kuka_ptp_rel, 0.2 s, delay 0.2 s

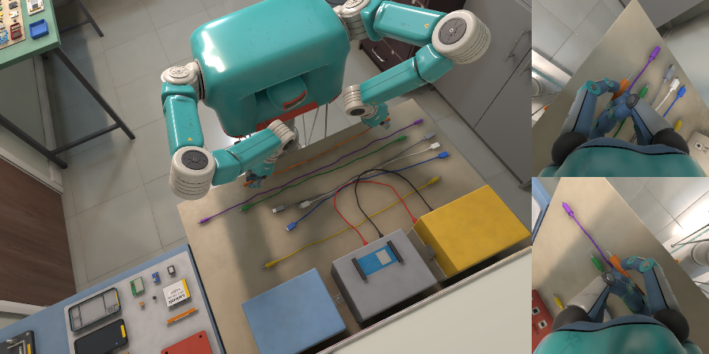R joints 100 32 -102 130 97 -94 23, 265 -195 49, 2 -57 -82, -2 82 -57, 0, tips 0 24 80, 10 0 121, 0 -5 97, -10 0 122. L joints 111 43 -122 144 90 -79 24, 244 291 48, 0 58 -81, -2 81 58, 0, tips 0 -24 79, 10 0 121, 0 5 96, -9 0 122. Torso joints 421. Base. Camera 774 -205 1021, -46 6 -89, 36 92 -13

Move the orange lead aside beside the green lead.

R: PTP_REL {A1 -1.11, A2 -0.76, A3 -1.01, A4 -0.40, A5 -1.45, A6 0.46, A7 0.58}
L: PTP_REL {A1 -1.56, A2 -1.26, A3 -0.50, A4 -0.65, A5 -1.43, A6 0.17, A7 1.26}
